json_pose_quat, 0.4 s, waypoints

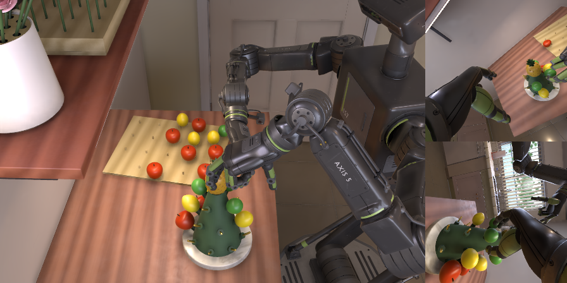R 456 98 193, 52 48 -70, -41 86 29, 55, tips 15 12 125, 24 82 126, 6 81 125, -10 42 59, -22 41 53. L 471 281 362, 0 0 -100, -96 26 0, 96, tips 15 11 123, 24 -105 124, 6 -105 125, -10 -40 66, -21 -39 60. Base. Camera 623 878 1015, -11 -74 -66, -99 17 -2
{"right": {"position": [0.456, 0.098, 0.193], "rotation": [0.322, -0.153, 0.910, 0.211], "gripper": 0.055, "thumb": [0.015, 0.012, 0.125], "index": [0.024, 0.082, 0.126], "middle": [0.006, 0.081, 0.125], "ring": [-0.010, 0.042, 0.059], "little": [-0.022, 0.041, 0.053]}, "left": {"position": [0.471, 0.281, 0.362], "rotation": [0.001, 0.607, -0.795, -0.002], "gripper": 0.096, "thumb": [0.015, 0.011, 0.123], "index": [0.024, -0.105, 0.124], "middle": [0.006, -0.105, 0.125], "ring": [-0.010, -0.040, 0.066], "little": [-0.021, -0.039, 0.060]}, "base": [0.000, 0.000, 0.000]}

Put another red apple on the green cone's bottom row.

{"right": {"position": [0.445, 0.051, 0.193], "rotation": [0.273, -0.106, 0.935, 0.197], "gripper": 0.065, "thumb": [0.015, 0.007, 0.124], "index": [0.024, 0.087, 0.125], "middle": [0.006, 0.087, 0.125], "ring": [-0.010, 0.041, 0.064], "little": [-0.021, 0.040, 0.058]}, "left": {"rotation": [0.001, 0.607, -0.795, -0.001], "thumb": [0.015, 0.012, 0.123], "index": [0.024, -0.106, 0.124]}}
